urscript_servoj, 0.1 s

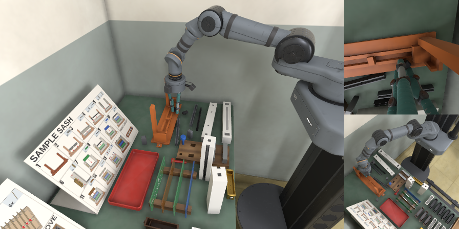R joints 33 -12 72 73 -10 40 -63, 610 -246 795, 1 0 -100, 53 -85 1, 19. Torso joints 831. Base. Camera 478 600 1468, 14 -76 -64, -99 -15 -3
servoj([0.5816, -0.2176, 1.2624, 1.2735, -0.1801, 0.6957, -1.0958])
rq_move(217)
set_torso([0.831])
set_base([0.000, 0.000, 0.0000])

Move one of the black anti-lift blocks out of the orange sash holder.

servoj([0.5845, -0.2213, 1.2218, 1.3031, -0.1834, 0.7077, -1.0981])
rq_move(254)
set_base([0.000, 0.000, -0.0002])
